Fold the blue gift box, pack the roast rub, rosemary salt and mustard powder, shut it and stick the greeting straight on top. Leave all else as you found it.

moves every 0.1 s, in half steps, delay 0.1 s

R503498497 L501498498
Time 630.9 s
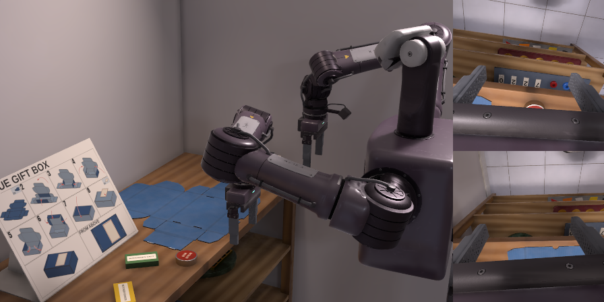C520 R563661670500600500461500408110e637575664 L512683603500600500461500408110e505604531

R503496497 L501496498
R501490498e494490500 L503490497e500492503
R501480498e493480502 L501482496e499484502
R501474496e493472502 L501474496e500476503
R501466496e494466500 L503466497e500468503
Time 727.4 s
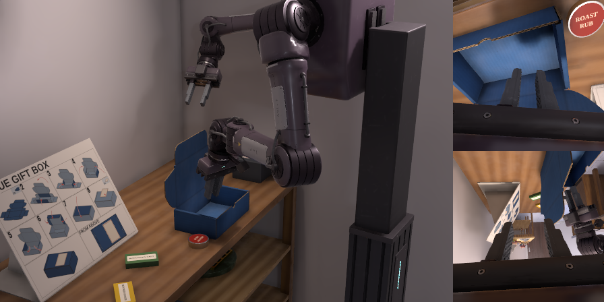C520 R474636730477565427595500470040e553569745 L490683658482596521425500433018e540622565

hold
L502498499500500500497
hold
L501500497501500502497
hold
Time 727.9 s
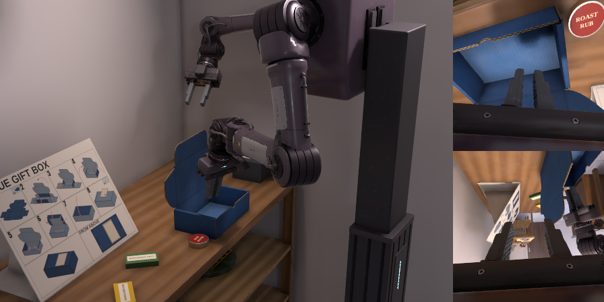C520 R474636730477565427595500470040e553569745 L490683658482596521425500433009e540622565

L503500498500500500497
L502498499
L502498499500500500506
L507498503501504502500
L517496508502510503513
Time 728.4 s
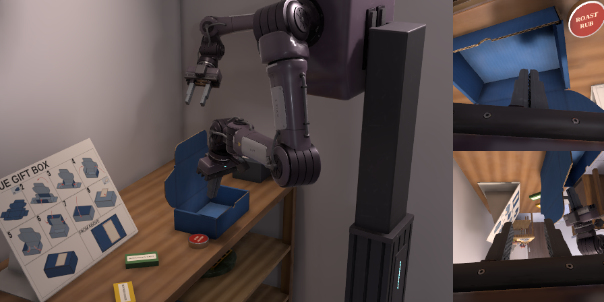C520 R474636730477565427595500470040e553569745 L490683658481596521425500434001e540622565

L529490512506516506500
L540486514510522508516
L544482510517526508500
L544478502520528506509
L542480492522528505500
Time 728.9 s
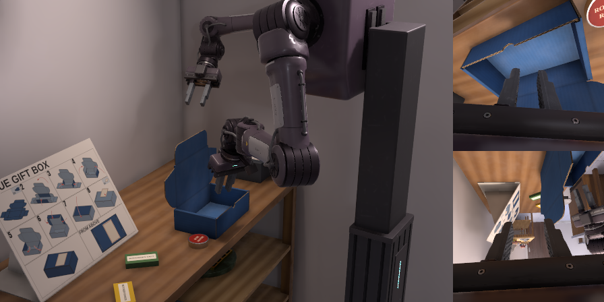C520 R474636730477565427595500470040e553569745 L499680661481592534414501449030e539619558

L537484481522528505508
L531492471517530504500
L526498462512530504508
L515508453507532503500
L503514446499534503507
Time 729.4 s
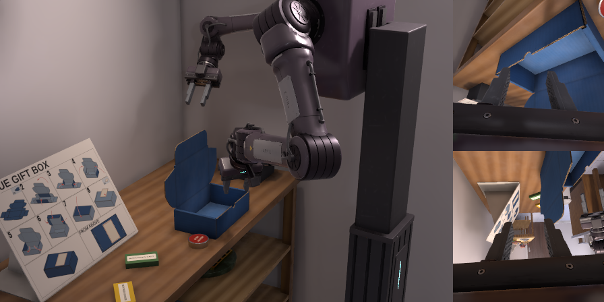C520 R474636730477565427595500470040e553569745 L508677654490585552403504476048e547610545

L489520445495534503500
L478522448491532504506
L467522450486532504500
L458520453483532504505
L448518457482530502500
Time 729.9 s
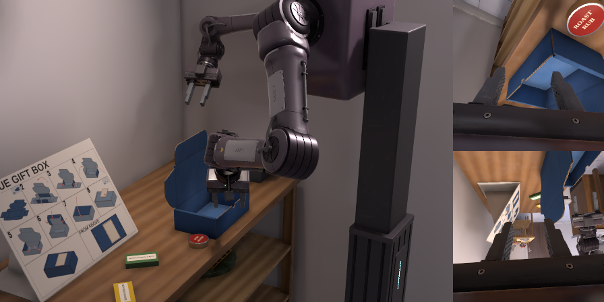C520 R474636730477565428595500470040e553569745 L502683640503589546400500508066e535606539

L441514460483530504504
L435510466482530505500
L433506470482528505500
L442500476485522503500
L459498484489516502500
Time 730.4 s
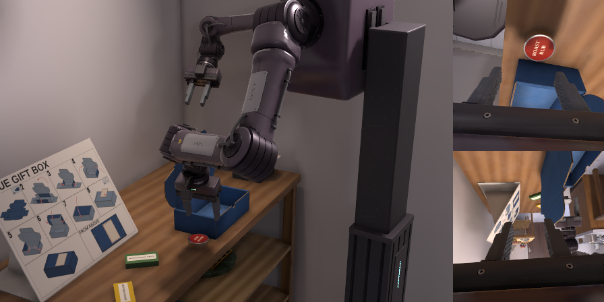C520 R474636730477565428595500470040e553569745 L484686630510595529406499534070e515608544

L478498492
L496498498498502501503
hold
hold
hold
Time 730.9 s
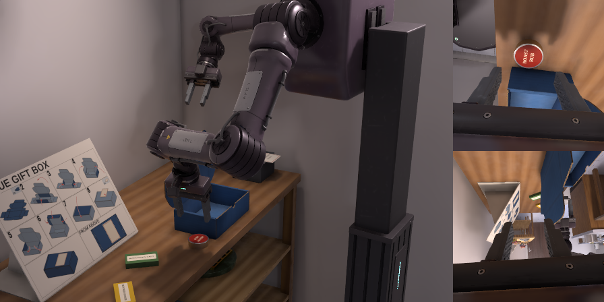C520 R474636730477565428595501470040e553569745 L480685629511596525408500539072e509608547

hold
L502500499
hold
hold
L504516502
L504536507
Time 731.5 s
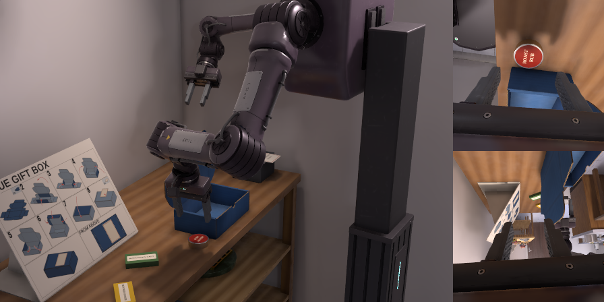C520 R474636730477565428595500470040e553569745 L480686629511596525408500539073e509608547

L506556513
L505566516
L507564515
L506552513
L507536510
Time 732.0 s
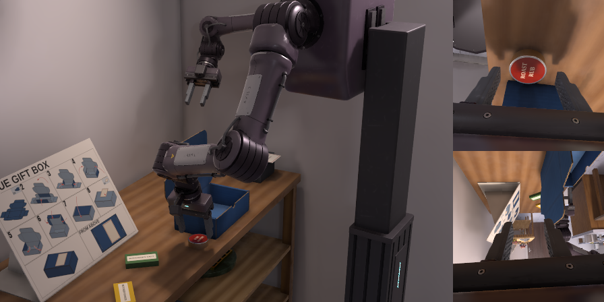C520 R474636730477565428595500470040e553569745 L481701632511596525408500539073e511613552

L504524507
hold
L502502499
hold
L503500498500500500497
L502498499
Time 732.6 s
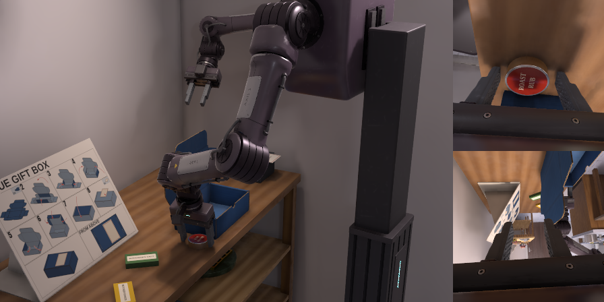C520 R474636730477565428595500470040e553569745 L481707634511596525408500539073e512614555

L502498499
hold
hold
L502498499500500500497
hold
L502498499500500500497
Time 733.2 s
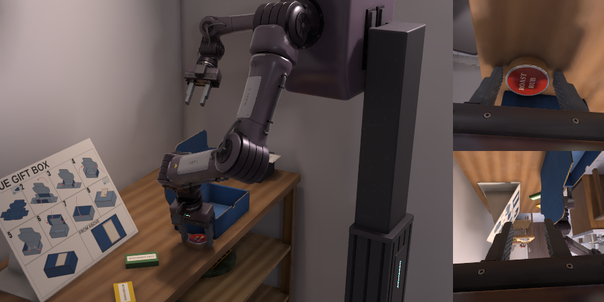C520 R474636730477565428595500470040e553569745 L481707634511596525408500539067e512614554

hold
L502500499500500500497
hold
L503498501500500500497
hold
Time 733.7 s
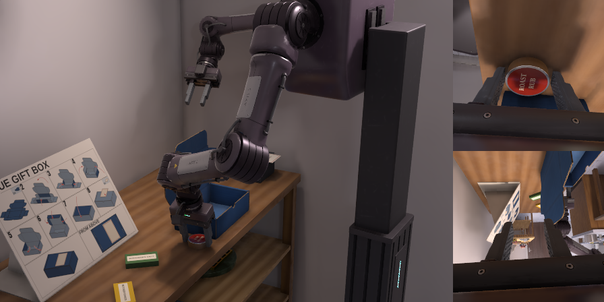C520 R474636730477565428595500470040e553569745 L481707634511596525408500539061e512614555

L502498499501500502497
L502500499
hold
L502498499
L502490499
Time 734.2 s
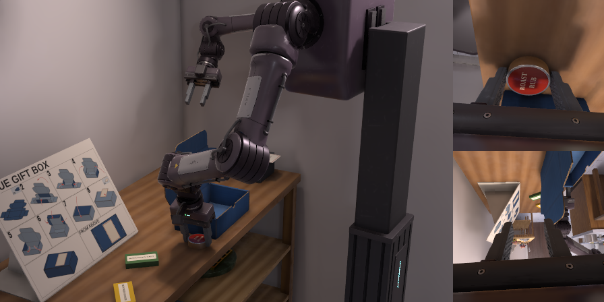C520 R474636730477565428595500470040e553569745 L482707634511596526408500539057e512614554

L500476500
L502442499e498496494
L502418499
L502442499
L502480499
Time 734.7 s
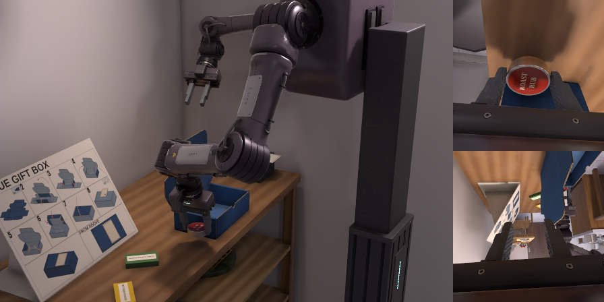C520 R474636730477565427595500470040e553569745 L481695634510596526408499539057e512613552

hold
hold
L509488499500496500500
L519474500502488499500
L533462503503478501500
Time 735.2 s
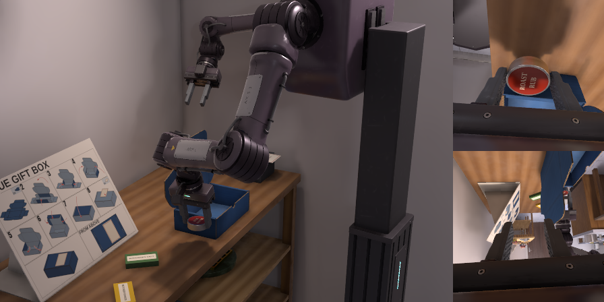C520 R474636730477565427595500470040e553569745 L482692634510596526407500538057e512612551

L541454509504472502500
L548454519503468501500
L552462529503466501500
L549472547500466500500
L546482563500466500500
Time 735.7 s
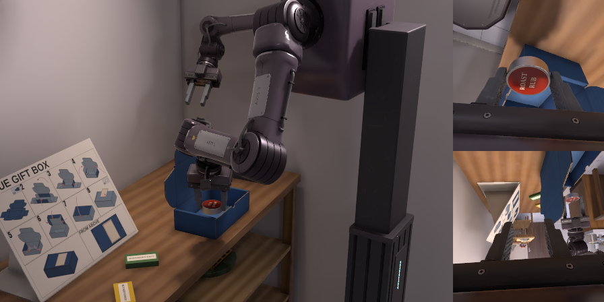C520 R474636730477565427595500470040e553569745 L493681638502595530401498512057e521611546

L532490579500466500500
R503498498 L520496587500466500500
L507498588500468500500
L499502584500468500500
L495506577500466500500
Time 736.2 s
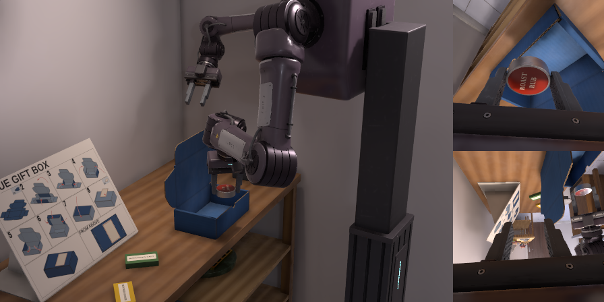C520 R474636730477565427595500470040e553569745 L500679659493596528402499480057e527621561

L492512569500466500500
L492516562502468499500
L495518555501470497497
L499516539499476498500
L501512523500484500500
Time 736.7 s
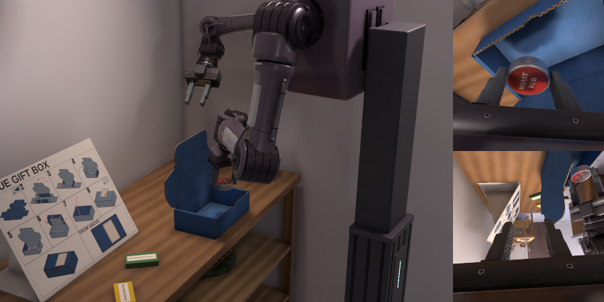C520 R474636730477565427595500470040e553569745 L498683679486596524413500450056e519625577

L501506509
L501500502502498499500
hold
hold
hold
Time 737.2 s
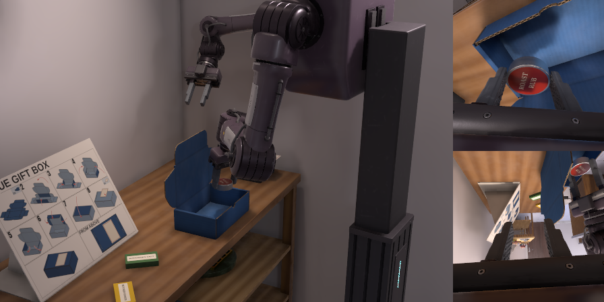C520 R474636730477565427595500470040e553569745 L499685682485596523417500444056e518625580

L501500497
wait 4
L497518499
L494540502
L489560502
L488572503
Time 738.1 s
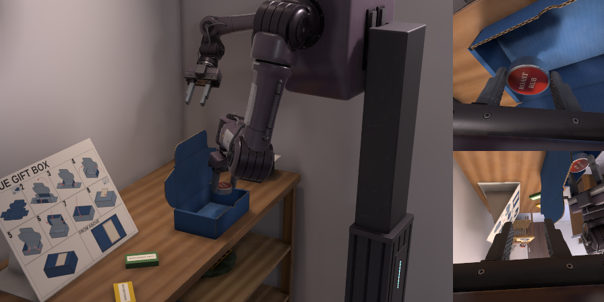C520 R474636730477565427595501470040e553569745 L498689683485596523417500444056e516625581

L489566502
L494550502
L499530498
L501516497500500500509
hold
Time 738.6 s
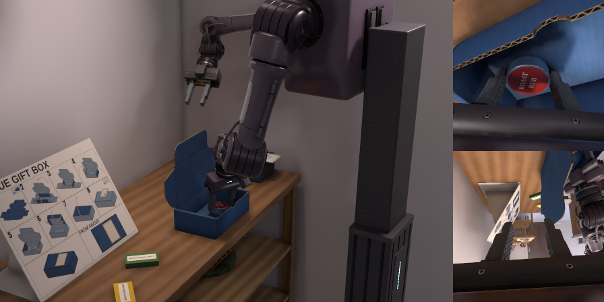C520 R474636730477565427595500470040e553569745 L495705684484596523417500444056e513624585

hold
hold
hold
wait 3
L502498496
hold
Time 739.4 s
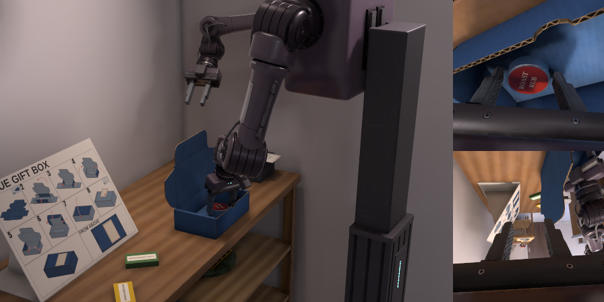C520 R474636730477565427595500470040e553569745 L495706684485596523417500444065e513624585

hold
L501500497
hold
L501496497
L501482497
L503464498
L508438495
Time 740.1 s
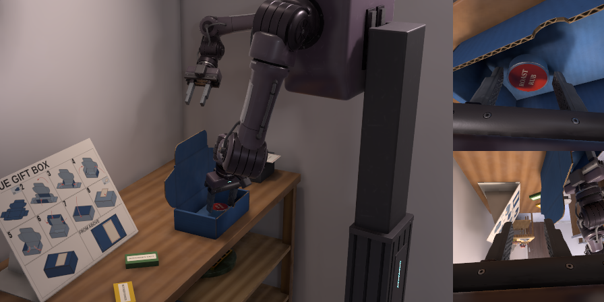C520 R474636730477565427595500470040e553569745 L495703683485596523417500444065e513624585

L513420491
L513422491
L510436489500500500503
L496462472502502499500
L479484449503506501505
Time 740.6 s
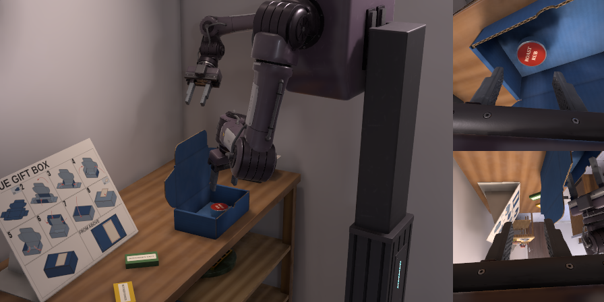C520 R474636730477565427595500470040e553569745 L498685681485596523417501444065e518625580

L465492427504508500500
L457492411504508500503e532488443
L454494406501508502500e530486450
L450496408499508503504e529488460
L449498409498510501500e524490470
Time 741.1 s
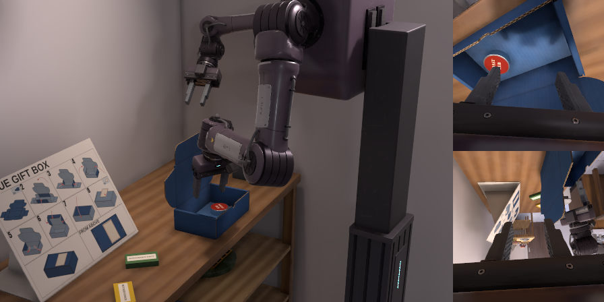C520 R474635730477565427595500470040e553569745 L487683660486595527413502450077e526622565

L447500410498510501505e511490476
L445502412497510502500
L445504412497512502505
L444506413497514502500
L442506414496514500506
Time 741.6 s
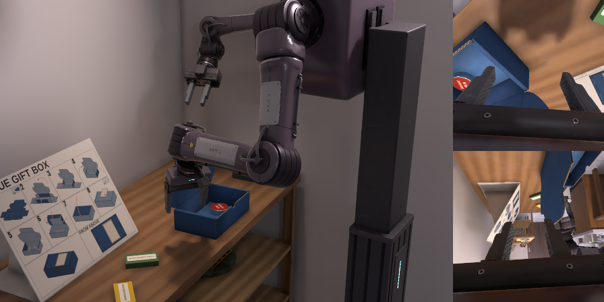C520 R474636730477565427595500470040e553569745 L471683636488596527408499460087e528618555

L441506416497516499500
L442506418502518499504
L441506416502516499500
L444504417499514498500
L453502430499510498500
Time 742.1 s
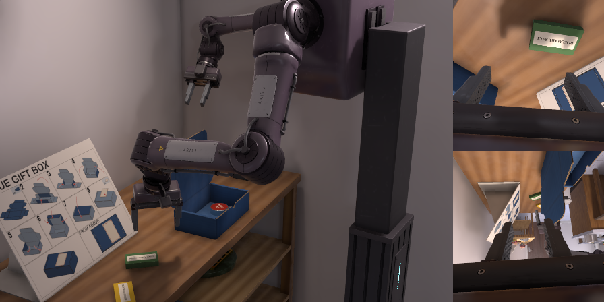C520 R474636730477565428595500470040e553569745 L454685613493596528403500475097e519611547

L465500446500508500500
L483500470
L496498491498502501503
L503498501498500501500
hold
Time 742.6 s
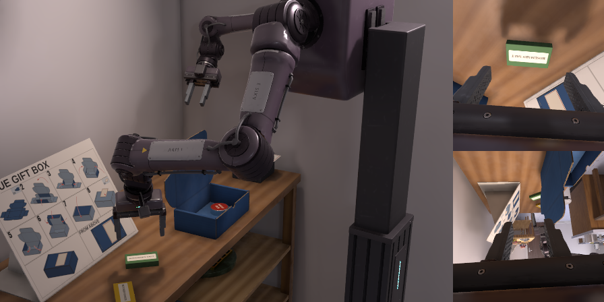C520 R474636730477565428595500470040e553569745 L447686603495596527402500480097e514608544

hold
hold
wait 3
L504498502
hold
hold
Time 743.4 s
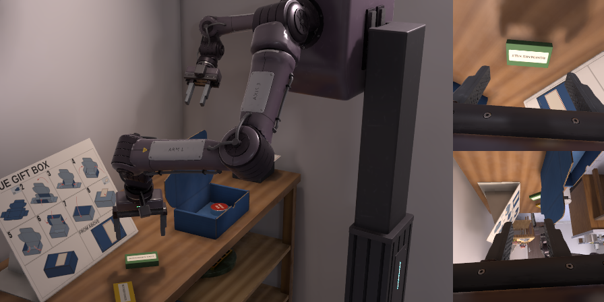C520 R474636730477565428595500470040e553569745 L448686603494596527402500480100e514608544

hold
L502516503
L500536507
L499554513
L496566517e492524536
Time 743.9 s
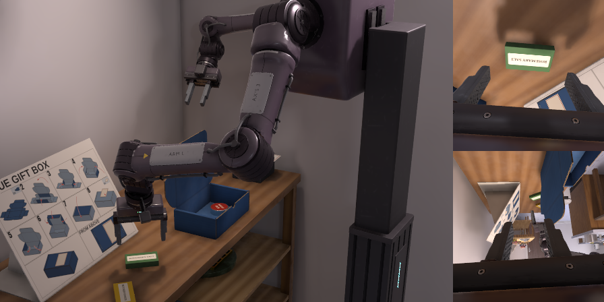C520 R474636730477565428595500470040e553569745 L447691604495596527402500480100e514609545

L496566517
L500554514
L500536512498498501500
L502522506
L501510502
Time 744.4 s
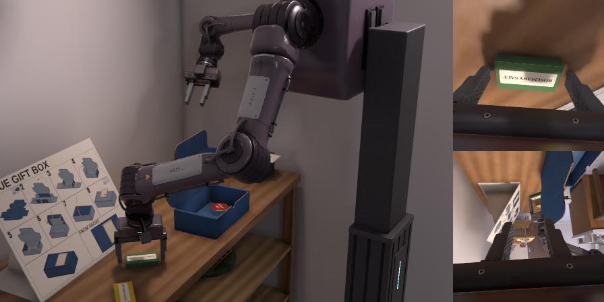C520 R474636730477565428595500470040e553569745 L446706608494596527402500479100e512613553

L503502501
hold
L503498501500500500497
L503498501500500500496
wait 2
L502498499500500500497
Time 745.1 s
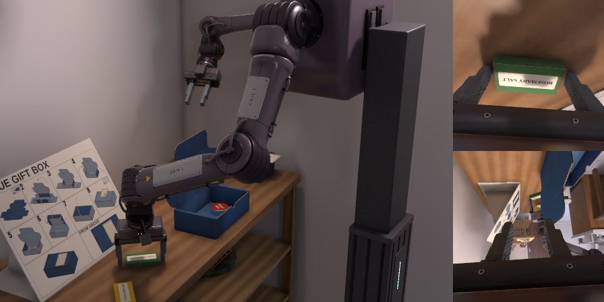C520 R474636730477565428595500470040e553569745 L446707609494596527402500479096e512614553

hold
L503498501500500500497
L503498501
L503498501501500502497
hold
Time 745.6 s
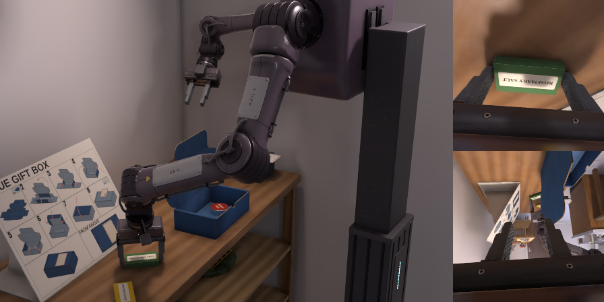C520 R474636730477565428595500470040e553569745 L446707609495596526402500479090e512614554

L502498499500500500497
hold
L502498499500500500497
hold
L503496501
L503488501
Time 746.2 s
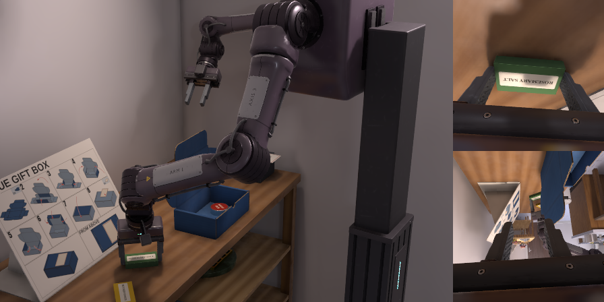C520 R474636730477565428595500470040e553569745 L446707609494596527402500479084e512614553

L502474499
L502442499
L503418501
L503440498
hold
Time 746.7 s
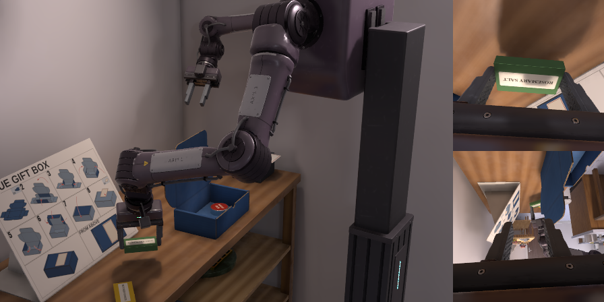C520 R474636730477565427595500470040e553569745 L446694609494596527402500479084e513612550

hold
L501498502
L502496503
L501484509499496503500
L502472518499490506500
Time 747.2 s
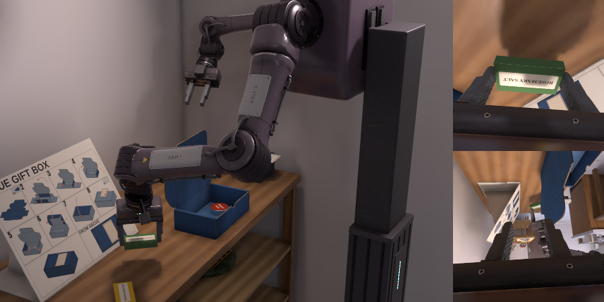C520 R474636730477565428595500470040e553569745 L446693609494596527402500479084e513611549

L516464532498482508500
L533464548498476511500
L556472554497472509500e553520511
L572482556497472507500e557520515
L579482556498474504500
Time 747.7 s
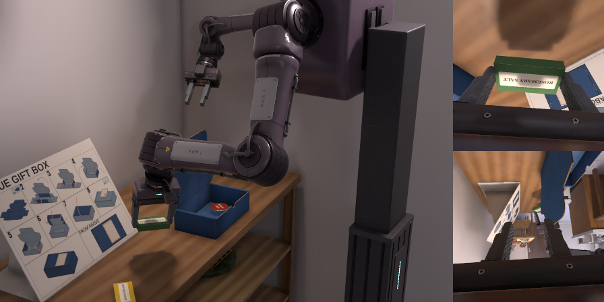C520 R474636730477565428595500470040e553569745 L455685620481596522409492459084e521614549

L576478556498472501500
L570472560502470499500
L561470565502468499500
L551474572502468496500
L543484574504468495500
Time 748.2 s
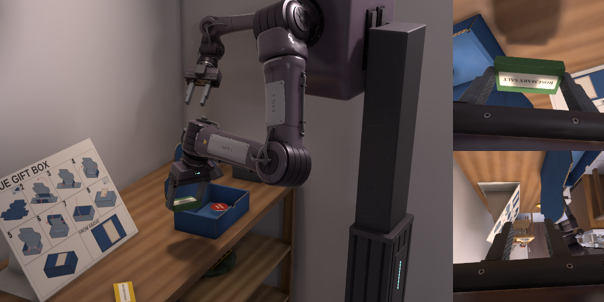C520 R474636730477565427595500470040e553569745 L474678637476596515424491435084e533617554

L534498578505466497500
L526512581506466498500
L520524580508468497500
L517532575507472496500
L515528560505478497500
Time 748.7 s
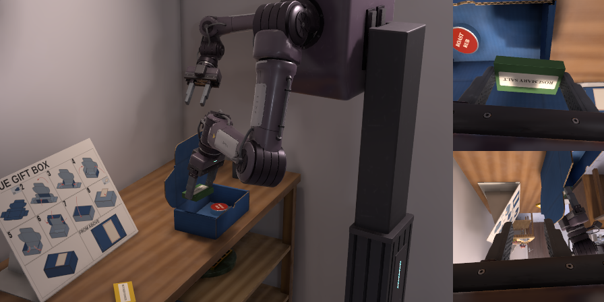C520 R474636730477565428595500470040e553569745 L481681659475596512448497414084e522621564

L512520540503486498500
L506510517
hold
L501498497503500501500
L501498497
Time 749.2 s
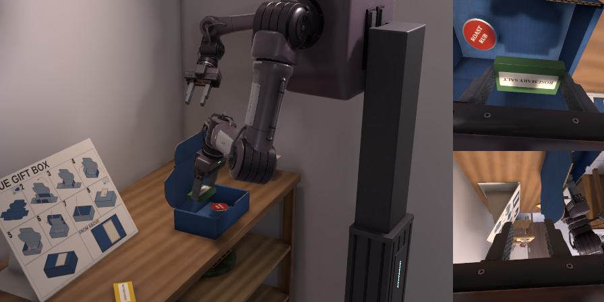C520 R474636730477565427595501470040e553569745 L483685666475596512456500410084e517623572

hold
hold
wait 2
L501500497
hold
hold
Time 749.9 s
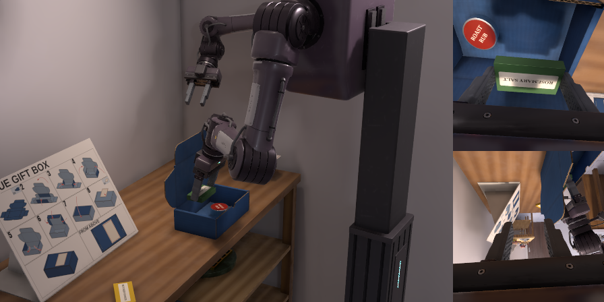C520 R474636730477565427595500470040e553569745 L483685666475596512456500410084e517623572

hold
L497516499
L494538502
L491562504
L488574508
L491566504
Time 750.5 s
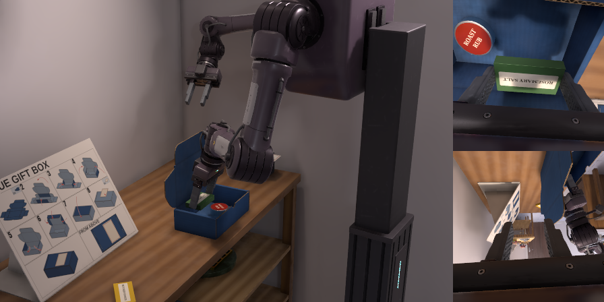C520 R474636730477565428595500470040e553569745 L481693667475596512456500410084e515623573

L496548500
L500530500500500500500e489500516
L502516499500498500508
hold
hold
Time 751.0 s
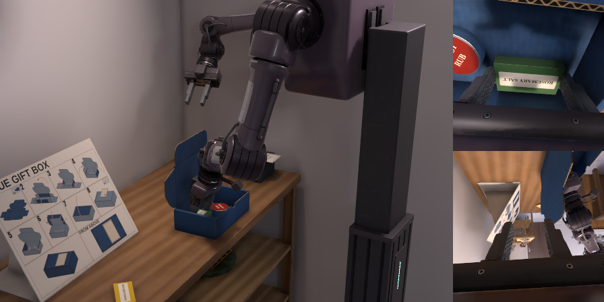C520 R474636730477565427595500470040e553569745 L480706668475596512457500410084e512623577

hold
hold
hold
hold
hold
hold
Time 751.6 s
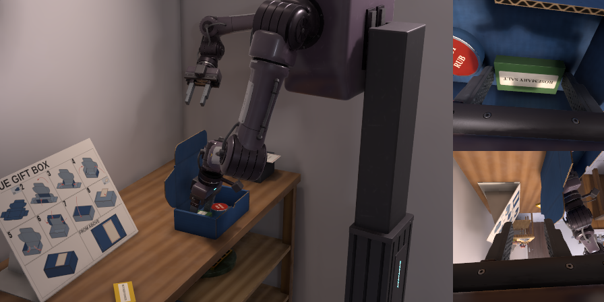C520 R474636730477565427595500470040e553569745 L480706668475596512457500410092e512623578

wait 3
L501482497
L503462498
L508438495
L513422491
L513422491
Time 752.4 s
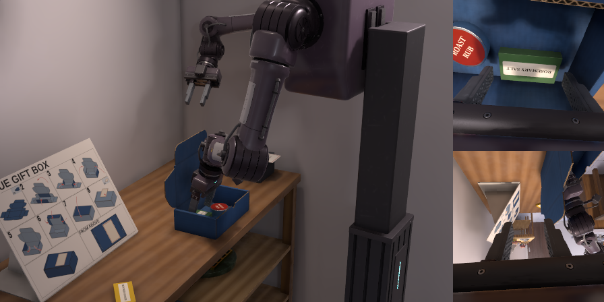C520 R474636730477565427595500470040e553569745 L481698668475596512457500410092e514623575

L511438488
L499466472500496500500
L485488450500490500503
L476500425500484500500
L469502408500480500500
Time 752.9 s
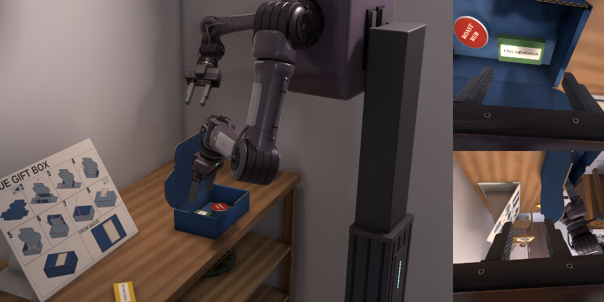C520 R474636730477565427595500470040e553569745 L481685661475596511460500408092e519622568

L468500402500480500500
L466500403498480501500
L467500405498480501500e540486467
L467500405500480500503e543486475
L467500405500480500500e550490485
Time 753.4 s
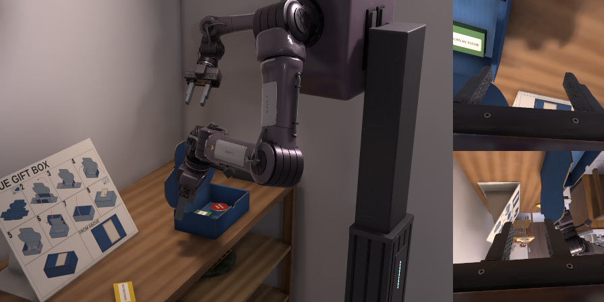C520 R474636730477565427595500470040e553569745 L471685635473596506478500402095e531618555

L469500404500480500500
L469500404498480501500
L468500406498480501500
L467500405500480500500
L467500405500478500504
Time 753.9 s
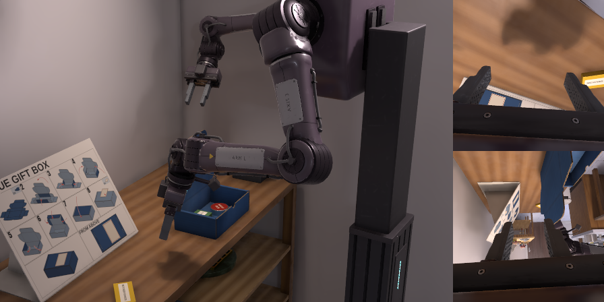C520 R474636730477565427595500470040e553569745 L462685609473596501497500400098e545616554

L469500404498478501500
L467498405498480501505e499508517
L467500405500480500500
L468498406500480500500
L475498421498484501500
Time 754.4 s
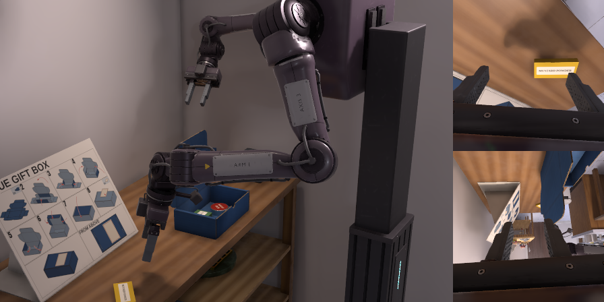C520 R474636730477565428595500470040e553569745 L452686583473596496517500401103e550618560

L481498441498488501500
L491498468500492500500
L498498489
hold
hold
